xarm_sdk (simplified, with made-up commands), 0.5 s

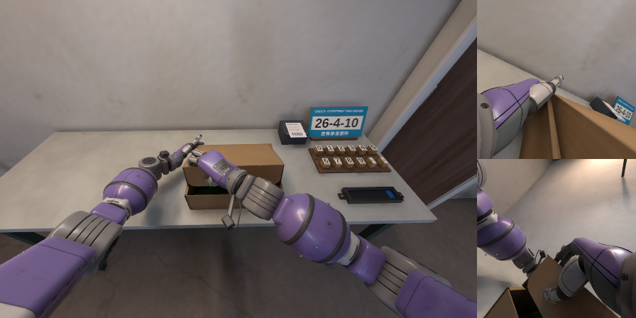R 457 110 1001, 49 49 -72, 47 55 69, 54, tips 17 11 124, 24 82 125, 6 78 125, -10 41 61. L 647 134 882, 15 -92 -37, -99 -16 0, 0, tips 64 -96 80, 23 -81 105, 5 -84 111, -13 -80 106. Base. Head 0 46. Camera 133 0 1385, 70 0 -72, 0 -100 0
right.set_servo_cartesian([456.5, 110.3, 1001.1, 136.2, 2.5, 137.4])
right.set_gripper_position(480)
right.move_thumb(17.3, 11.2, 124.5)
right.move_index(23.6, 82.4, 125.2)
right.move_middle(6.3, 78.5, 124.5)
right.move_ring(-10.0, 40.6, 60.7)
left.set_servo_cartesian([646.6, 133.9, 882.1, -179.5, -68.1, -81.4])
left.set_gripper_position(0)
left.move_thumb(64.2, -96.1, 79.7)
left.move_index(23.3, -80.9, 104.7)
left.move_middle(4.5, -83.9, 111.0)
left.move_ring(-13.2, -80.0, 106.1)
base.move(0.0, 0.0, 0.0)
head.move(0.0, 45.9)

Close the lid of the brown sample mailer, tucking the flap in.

right.set_servo_cartesian([447.5, 112.1, 963.1, 136.5, 5.8, 140.7])
right.set_gripper_position(462)
right.move_thumb(15.3, 12.6, 124.6)
right.move_index(23.6, 80.9, 125.3)
right.move_middle(6.3, 80.2, 124.8)
right.move_ring(-10.0, 40.6, 62.3)
left.set_servo_cartesian([646.2, 133.7, 881.6, -179.8, -68.1, -81.0])
left.move_index(23.3, -80.8, 104.7)
left.move_middle(4.5, -84.3, 111.2)
left.move_ring(-13.4, -73.9, 104.1)
